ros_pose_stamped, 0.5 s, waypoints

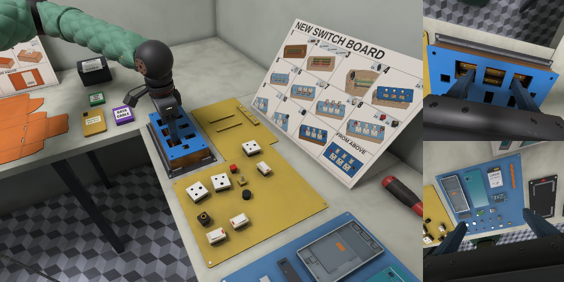R 703 -314 234, 0 0 -100, 0 -100 0, 110. L 556 310 53, 0 0 -100, 1 100 0, 74. Base. Camera 459 -242 489, 28 69 -67, 90 -42 -6
right_pose: {position: {x: 0.7030, y: -0.3140, z: 0.2337}, orientation: {x: -1.000, y: 0.000, z: 0.001, w: 0.000}}
right_gripper: {position: 0.1100}
left_pose: {position: {x: 0.5564, y: 0.3095, z: 0.0528}, orientation: {x: -0.003, y: -1.000, z: -0.002, w: 0.001}}
left_gripper: {position: 0.0735}
base: {forward: 0.0000, left: 0.0000, turn_left: 0.000}

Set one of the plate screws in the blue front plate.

right_pose: {position: {x: 0.7027, y: -0.3138, z: 0.2339}, orientation: {x: -1.000, y: 0.000, z: 0.001, w: 0.000}}
left_pose: {position: {x: 0.5794, y: 0.3132, z: 0.0745}, orientation: {x: 0.063, y: -0.998, z: -0.001, w: 0.002}}
